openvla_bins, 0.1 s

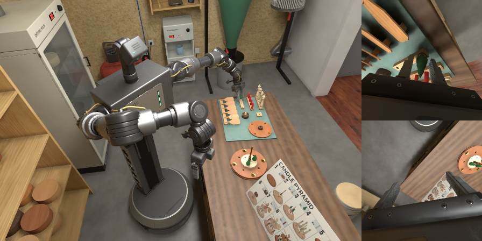R 91 183 937, 8 70 71, 48 -65 59, 110. L 475 -186 1794, 30 83 47, 75 -51 42, 37. Base. Camera 1219, -8 -70 -71

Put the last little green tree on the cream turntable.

128 128 128 128 128 128 255 128 128 128 128 128 128 86 128 128 128
